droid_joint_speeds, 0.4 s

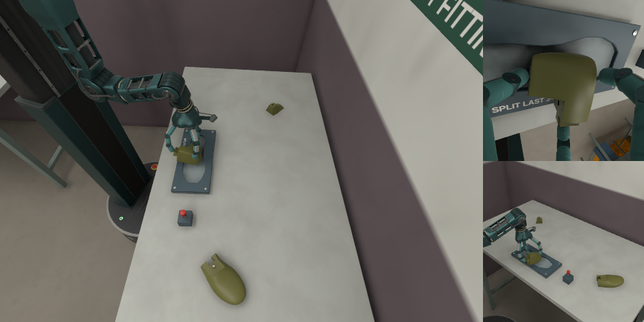R joints -4 -5 113 13 -98 101, 376 -21 57, 9 -45 -89, -14 -89 43, 94, tips 0 -55 153, 48 28 152, -47 27 153. Torso joints 811. Base. Camera 692 -454 724, -14 55 -82, 95 31 4

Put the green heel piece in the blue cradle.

[0.00, 0.00, 0.00, 0.00, 0.00, 0.00, 0.60, 0.000, 0.032, -0.006, -0.054, -0.030, -0.009, 0.040, -0.023, -0.011, 0.000, 0.000, 0.000, 0.000]
